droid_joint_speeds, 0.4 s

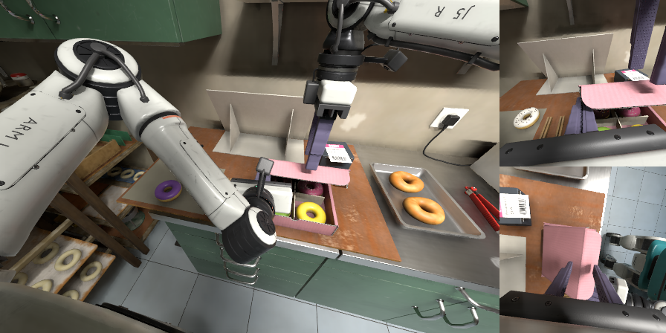R joints 115 10 -98 68 -62 98 -34, 484 -34 236, -9 0 -100, -100 -3 9, 50. L joints 107 13 -122 131 -150 101 134, 497 74 151, 92 8 -38, 10 -99 5, 2. Torso joints 375. Base. Head 16 42. Camera 150 23 481, 72 20 -67, 27 -96 0

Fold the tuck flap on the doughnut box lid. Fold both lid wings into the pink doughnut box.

[-0.05, -0.01, 0.00, 0.05, -0.01, -0.04, 0.01, 0.61, 0.00, 0.00, 0.00, 0.00, 0.00, 0.00, 0.00, 1.00, 0.000, 0.000, 0.000, 0.000, 0.00, 0.00]
